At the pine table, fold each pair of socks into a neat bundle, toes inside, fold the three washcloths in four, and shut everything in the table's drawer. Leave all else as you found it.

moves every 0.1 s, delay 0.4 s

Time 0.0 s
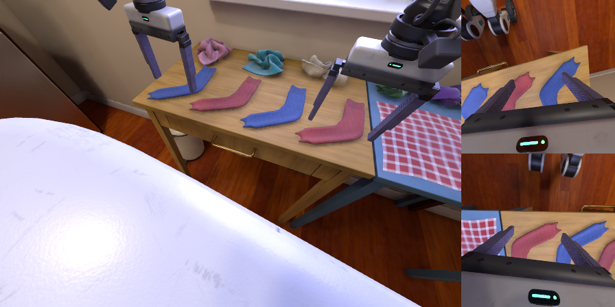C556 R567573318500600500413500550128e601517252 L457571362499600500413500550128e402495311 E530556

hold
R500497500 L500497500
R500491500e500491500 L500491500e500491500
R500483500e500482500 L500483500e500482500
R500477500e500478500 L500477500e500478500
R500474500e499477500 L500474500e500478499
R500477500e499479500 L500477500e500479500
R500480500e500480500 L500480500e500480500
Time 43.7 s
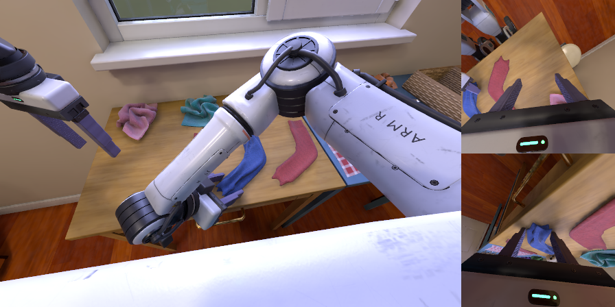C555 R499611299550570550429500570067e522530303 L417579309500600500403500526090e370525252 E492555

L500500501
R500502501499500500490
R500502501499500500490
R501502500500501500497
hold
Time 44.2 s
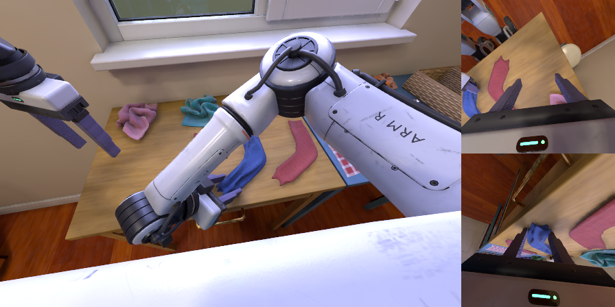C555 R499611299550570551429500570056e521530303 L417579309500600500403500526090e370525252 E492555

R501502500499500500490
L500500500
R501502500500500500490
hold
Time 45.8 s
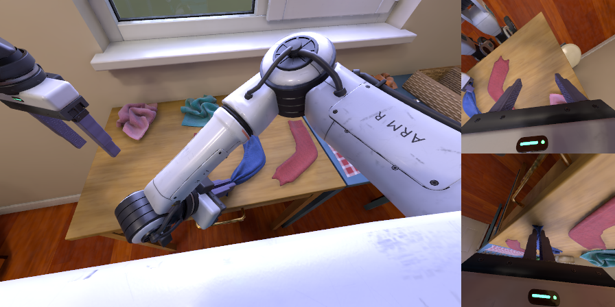C555 R499611299550570550429500571007e522530303 L417579309500600500403500526090e370525252 E492555

R501499500497500502500
R502498501494500504500e511488505
R502496502493500504500
R501495501493500505500e516484506
R500494501493500506500
R500494502492500506500
R501494502491500506500
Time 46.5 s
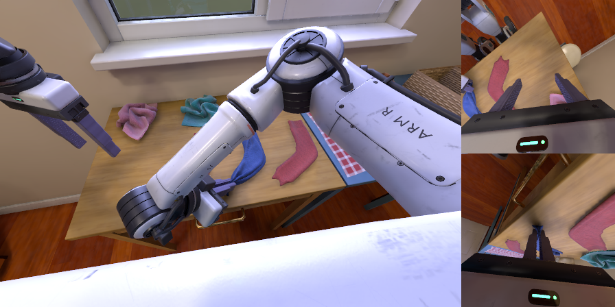C555 R500611299548574547429501570007e524528304 L417579309500600500403500526090e370525252 E492555

R502494502491500506500
R502494502490500507500
R502494502490501507500
R502494502489500508500
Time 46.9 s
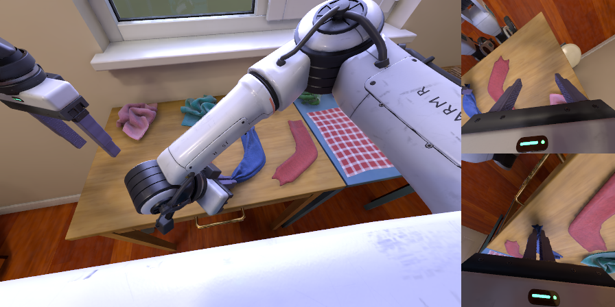C555 R500608300541583538429503570007e533523307 L417579309500600500403500526090e370525252 E492555

R502494502489500508500
R503493503489500508500
R503493503488500508500
R504494504488500508500
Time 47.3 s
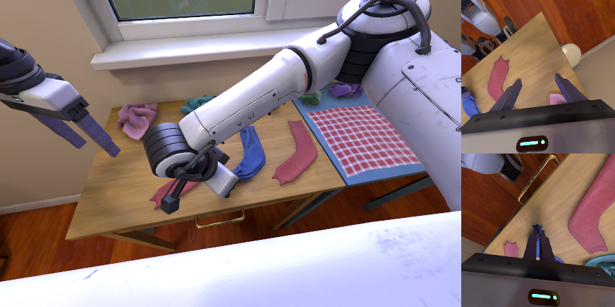C555 R501605301532591525429506570007e545521310 L417579309500600500403500526090e370525252 E492555

R504494505488500508500
R504495504488500509500
R505496504488500509500
R505497504488500508500
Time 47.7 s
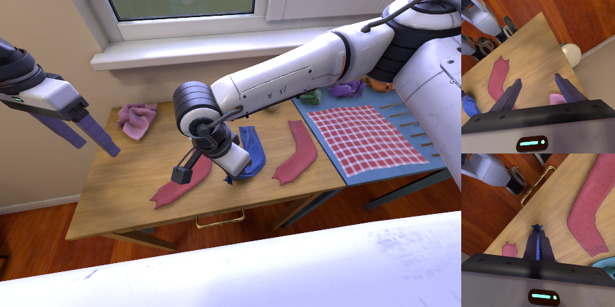C555 R502602302520598509427509568007e560522312 L417579309500600500403500526090e370525252 E492555

R505498505487500508500
R505498505487500509500
R506498505488500509500
R506497506488500509500
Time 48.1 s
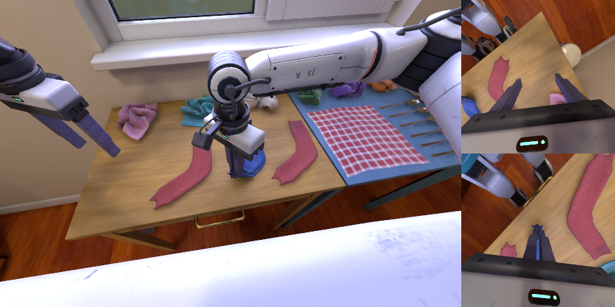C555 R504600304506599490426511566007e574526311 L417579309500600500403500526090e370525252 E492555

R506497506488500508500
R506498506488500508500
R506498506488500508500
R506498506489500508500
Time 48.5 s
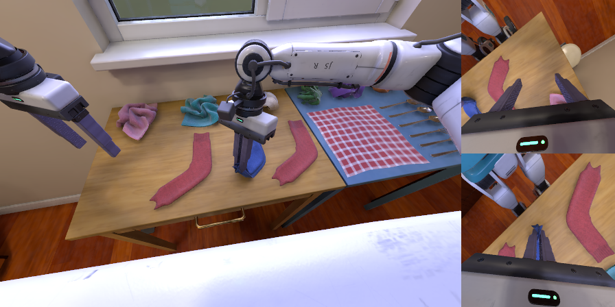C555 R506599306493596471424514564007e584532308 L417579309500600500403500526090e370525252 E492555

R505498506489500508500
R505498506489500507500
R504499506490500507500
R504501506491500507500
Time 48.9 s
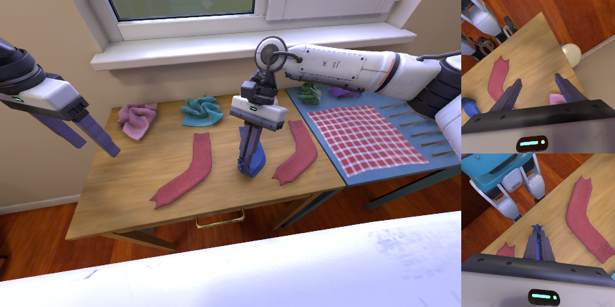C555 R509598309481587454422515561007e589538306 L417579309500600500403500526090e370525252 E492555

R504502506491500506500
R503503506491500506500
R502504505491500506500
R503505505492500505500
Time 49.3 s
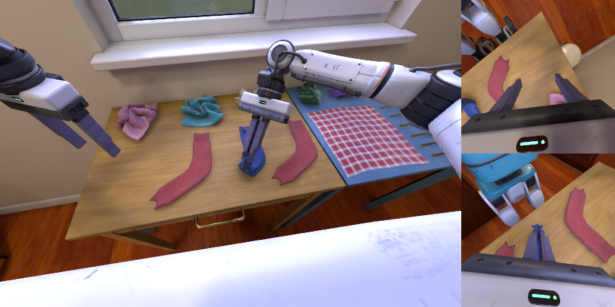C555 R511597312471575441421515559007e590543305 L417579309500600500403500526090e370525252 E492555

R503505505493500505500
R502504505494500505500
R501503504495500504500
R500501502497500502500
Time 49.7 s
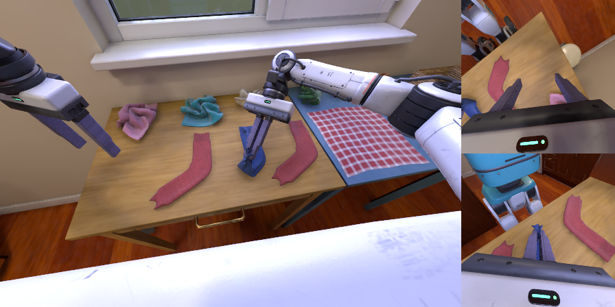C555 R512598314464563431419515557007e587548306 L417579309500600500403500526090e370525252 E492555

R501501501
hold
hold
hold
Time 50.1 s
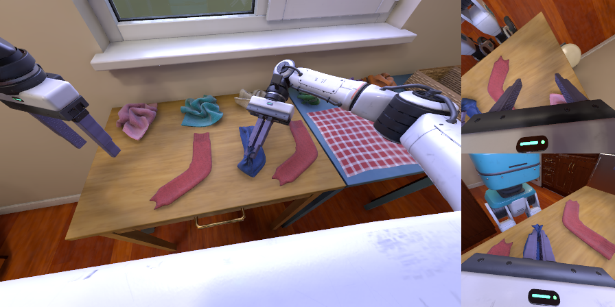C555 R513600316459553426418515555007e584552306 L417579309500600500403500526090e370525252 E492555

Re499491503
Re499483505
Re497481505
Re496482505
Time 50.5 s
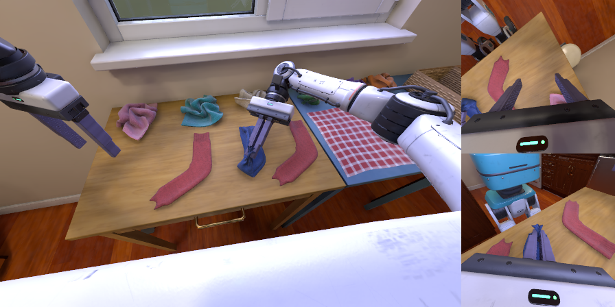C555 R513600317459552425418515555007e583552306 L417579309500600500403500526090e370525252 E492555

Re494477506
Re493468507
R499500500e490463509
Re491473506
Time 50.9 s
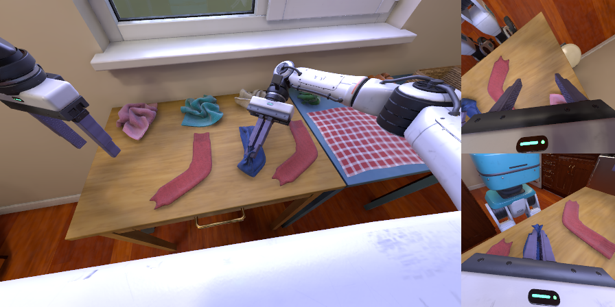C555 R513600317459552425418515555007e583548307 L417579309500600500403500526090e370525252 E492555

Re491481504
R501501501499500500500
R502503503497500502500
R502505504495499503500
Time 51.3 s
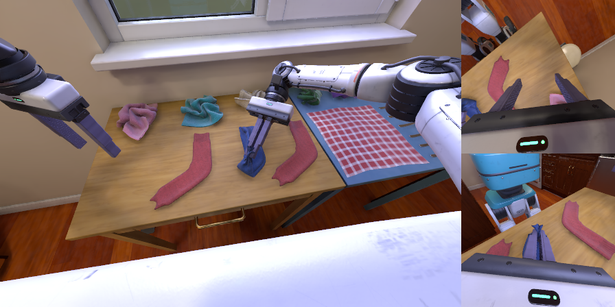C555 R513600317459552425418515555007e581539309 L417579309500600500403500526090e370525252 E492555

R502506506495499503500
R502507506495500503500
R502508505494500504500
R502509505495500504500
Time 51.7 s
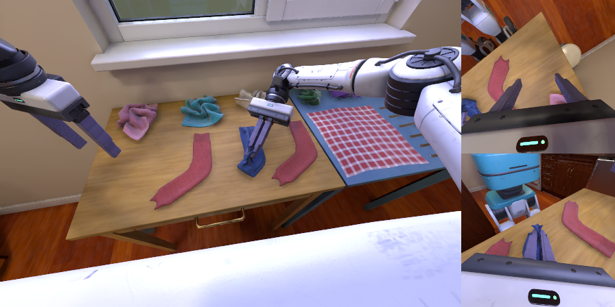C555 R514601318458549424418515555007e578537310 L417580309500600500403500526090e370525252 E492555

R502509504496500502500
R502509502496500501500e478513499
R501508500497500501500e477507501
R500504502500500501500e484501501
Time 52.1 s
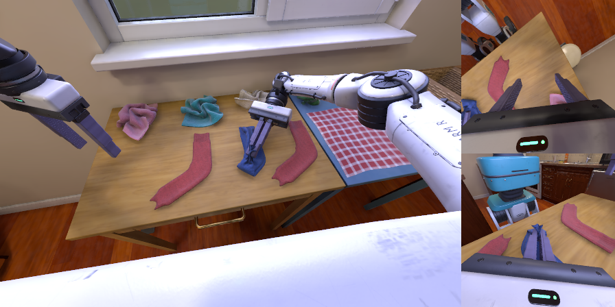C555 R515605320456540420417515553007e571545311 L417580309500600500403500526090e370525252 E492555

Re493499501
R501501500
hold
hold
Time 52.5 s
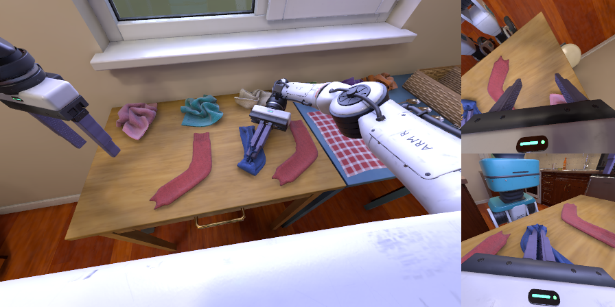C555 R515607321455535418416515553007e562551310 L417579309500600500403500526090e370525252 E492555

hold
R500500500500500500510
hold
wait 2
R500501500500499500516
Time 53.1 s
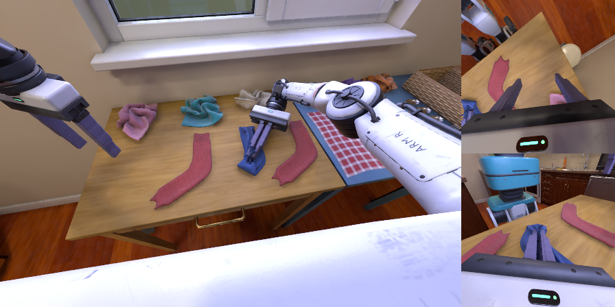C555 R515608321454536418416515553007e560551310 L417580309500600500403500526090e370525252 E492555

hold
R500500500500500500500
hold
R500500500500500500517
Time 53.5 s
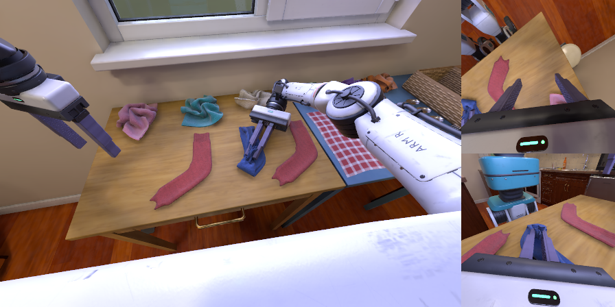C555 R515608321455536418416515553027e560551310 L417580309500600500403500526090e370525252 E492555

hold
hold
hold
hold
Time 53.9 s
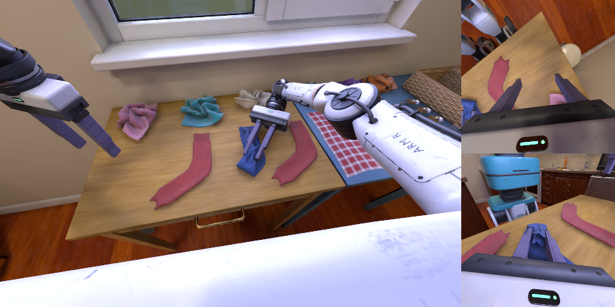C555 R515608321455536418416515553043e559552310 L416580309500600500403500526090e370525252 E492555

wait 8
R500497501503500498520
R500494500505500496500
R500493499506500495500
R500494499507500495500e521472501
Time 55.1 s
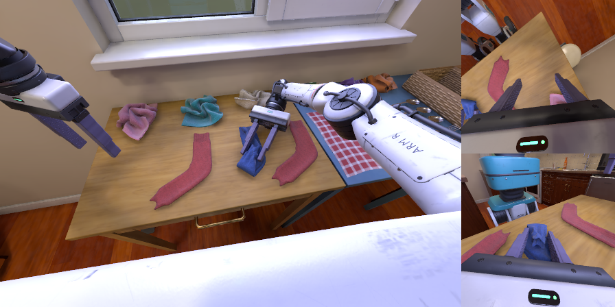C555 R515608321455536418416515552050e559552310 L417580309500600500403500526090e370525252 E492555

R500492500508500495500e522476500
R500491501509500494500e521476498
R500492501510500494500e518476497
R500493500509501493500e516477496
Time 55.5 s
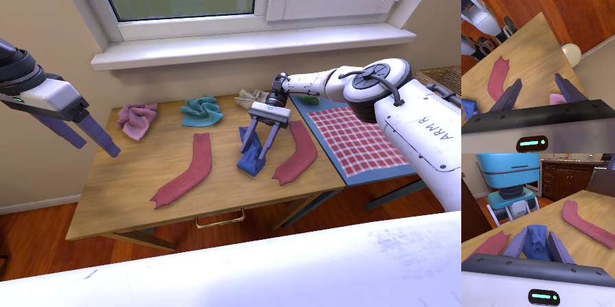C555 R515606321458544421417516553068e564542312 L417580309500600500403500526090e370525252 E492555

R500493501509501493500e516481495
R500493501509502492500e515483495
R499493500508505492500e517485494
R499493500506508492500e516487494
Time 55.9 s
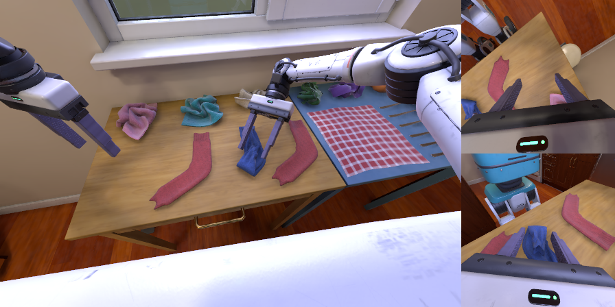C555 R515602321462559428418516556070e573531311 L417579309500600500403500526090e370525252 E492555

R499493500505510491500e516489493
R499493500505511491500e513486493
R499492500505511491500
R500493500505511491500
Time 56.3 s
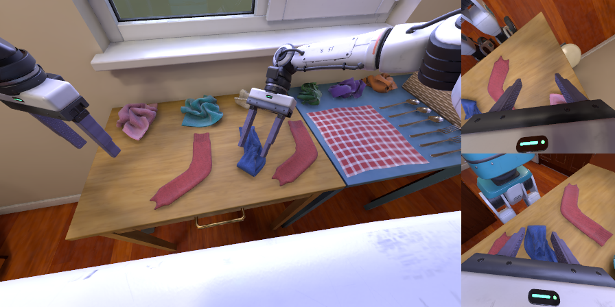C555 R515599321466572439424518562070e580523309 L417580309500600500403500526090e370525252 E492555

R499493500506511491500e507483493
R500494500506511491500e506487494
R499494500506511491500e504486494
R500495500505511490500
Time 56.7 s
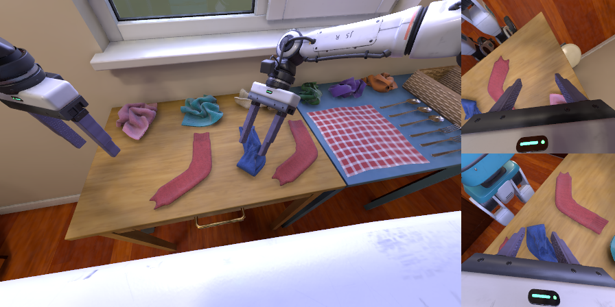C555 R515596321468581450438522576070e586516306 L417579309500600500403500526090e370525252 E492555

R500496500505511490500e498485495
R500497500506511490500e499489496
R500497500506511490500
R500498500506511491496
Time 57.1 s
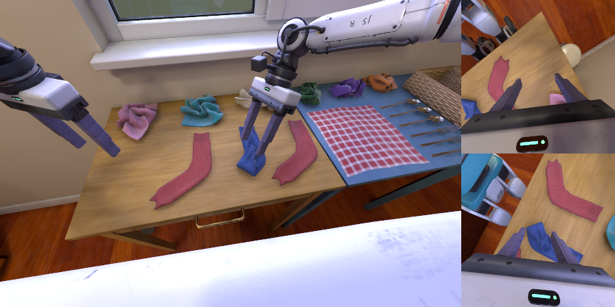C555 R514593321473589463456522587070e589509303 L417579309500600500403500526090e370525252 E492555

R500500499505512492500e495489497
R500501499504513493491e497496499
R500501500503514495500
R500502500503514496496
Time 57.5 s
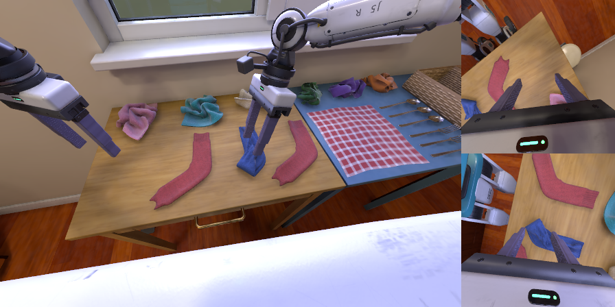C555 R514592321481595476474519595070e587503301 L417579309500600500403500526090e370525252 E492555

R500502499503513496500e497494498
R499503499503513496496e499499500
R499503499503513496500
R500504499502512496496
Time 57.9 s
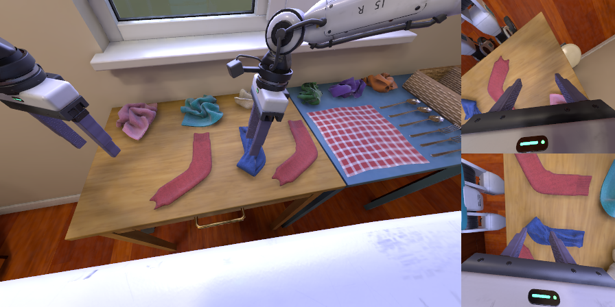C555 R514592321487598485496515599057e586499300 L417579309500600500403500526090e370525252 E492555

R500504499502511496500
R500505499503511496496e493497501
R500505499503511496500e494499502
R500505499502510497500e495501502
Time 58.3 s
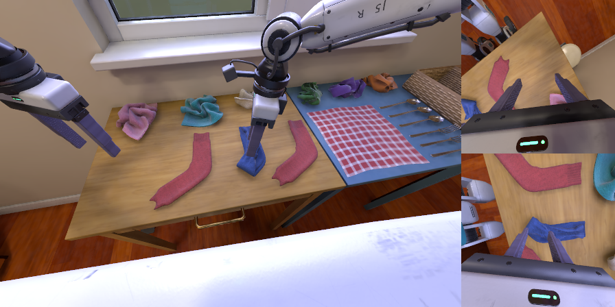C555 R514594321491599492517510598049e584497299 L417579309500600500403500526090e370525252 E492555

R500505499502509497500e494500501
R500505499502508497495
R500504499502507497500
R501503500502507498500e497501502
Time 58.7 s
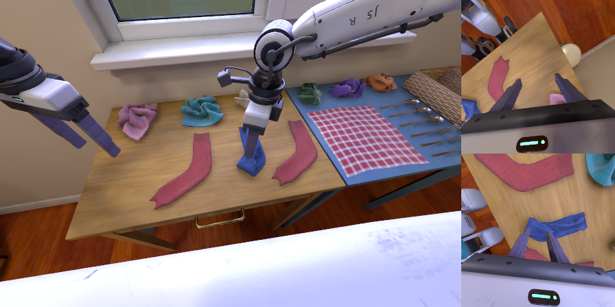C555 R514596320495600497533505594045e581496299 L417580309500600500403500526090e370525252 E492555

R500502500
hold
hold
hold
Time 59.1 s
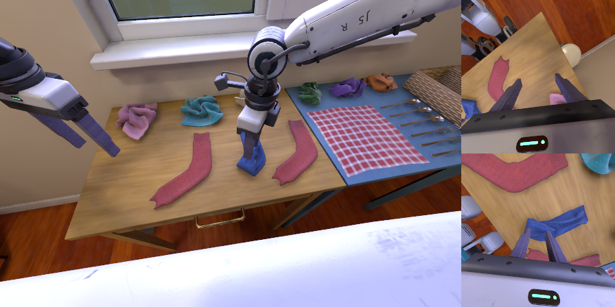C555 R514597320500600500545500589040e578494300 L417579309500600500403500526090e370525252 E492555

R500505500
R500511500500500500504
R500514500
R500515499499500500506e499512506
R501514499e500512506
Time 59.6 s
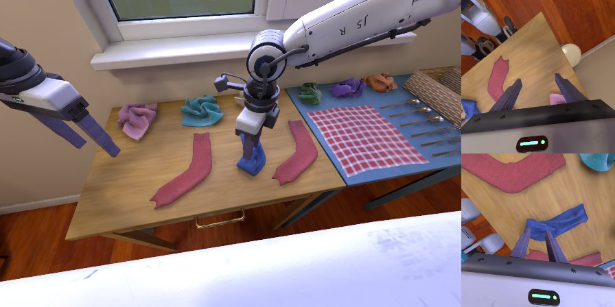C555 R514598320500600501547500588040e578495300 L417579309500600500403500526090e370525252 E492555

R501512500e499508504
R500507500e498503502
Re499501501
hold
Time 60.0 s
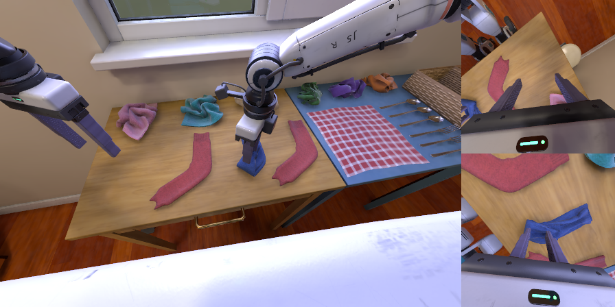C555 R514604320500600500547500589040e577499302 L417579309500600500403500526090e370525252 E492555

hold
hold
hold
hold
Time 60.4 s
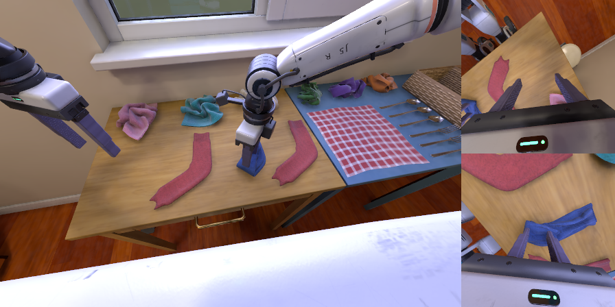C555 R514607320500600500547500589046e577501303 L417579309500600500403500526090e370525252 E492555

R500501500
R500503500
R500504500
R500504501e501506502
R500504501e503509503
R500504500e504510503
R500505500e502508503
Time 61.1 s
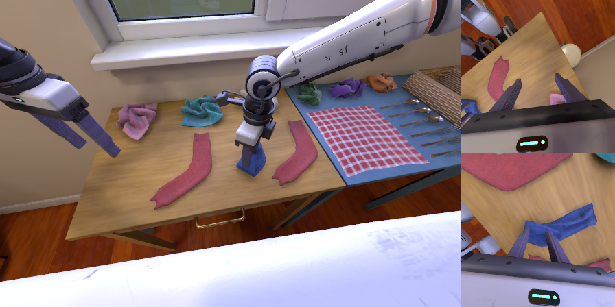C555 R514608320500600500547500589046e577501304 L417580309500600500403500526090e370525252 E492555

R500505500e500505502
R500504500e499502501
R501505500e499502501
R500505500e499502501
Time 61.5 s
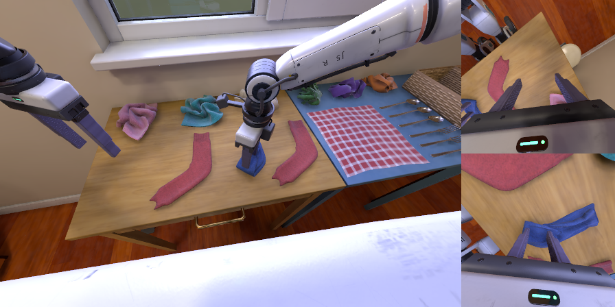C555 R514609320500600500547500588046e578504305 L417579309500600500403500526090e370525252 E492555

R500506500e498503501
R500500500
hold
hold
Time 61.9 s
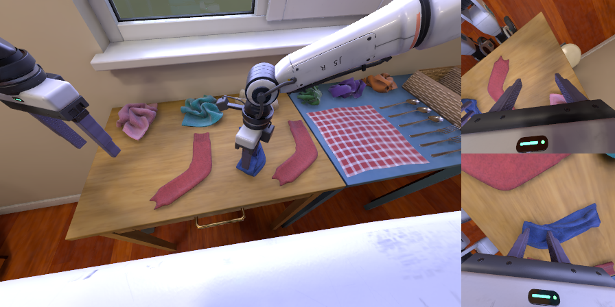C555 R514611320500600500547500588046e578506305 L417580309500600500403500526090e370525252 E492555

hold
hold
hold
R501492499
